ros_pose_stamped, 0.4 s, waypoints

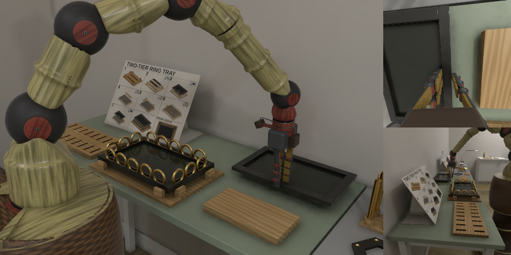R 649 -276 40, 8 0 -100, -99 -7 -8, 26. Base. Camera -325 -807 635, 68 63 -37, 69 -73 2
pose: {position: {x: 0.6489, y: -0.2759, z: 0.0396}, orientation: {x: -0.729, y: 0.683, z: -0.030, w: 0.030}}
gripper: {position: 0.0259}
base: {forward: 0.0000, left: 0.0000, turn_left: 0.000}

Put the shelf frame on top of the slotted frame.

pose: {position: {x: 0.6436, y: -0.2766, z: 0.1287}, orientation: {x: -0.716, y: 0.674, z: 0.123, w: -0.132}}
gripper: {position: 0.0000}
